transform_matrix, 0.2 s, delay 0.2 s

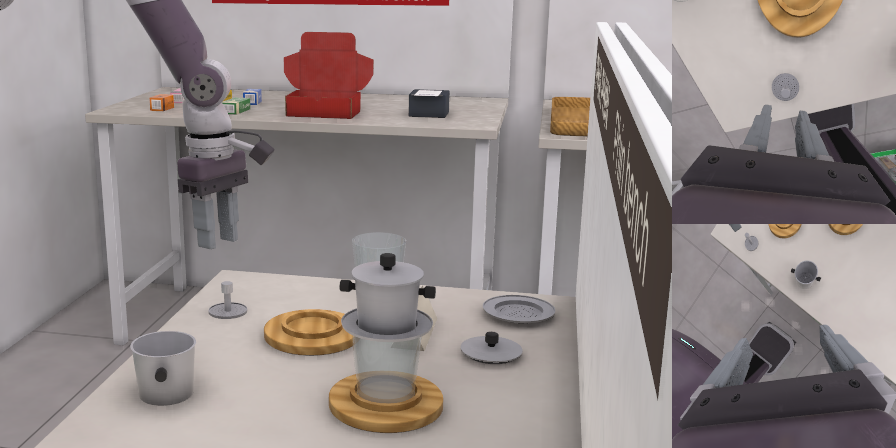R 311 -119 329, 27 34 -90, 73 -69 -5, 94. L 491 254 116, 4 -1 -100, -47 -88 -1, 35. Base. Camera 902 -1002 521, -18 94 -28, 98 18 0
right matrix: 0.634 0.726 0.267 0.311 0.642 -0.686 0.343 -0.119 0.432 -0.046 -0.901 0.329; gripper: 0.094
left matrix: 0.883 -0.467 0.037 0.491 -0.467 -0.884 -0.005 0.254 0.035 -0.013 -0.999 0.116; gripper: 0.035
base: 0.000 0.000 0.000

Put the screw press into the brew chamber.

right matrix: 0.633 0.727 0.267 0.311 0.642 -0.685 0.343 -0.119 0.432 -0.046 -0.901 0.329
left matrix: 0.884 -0.467 0.009 0.505 -0.467 -0.884 -0.002 0.245 0.008 -0.003 -1.000 0.097
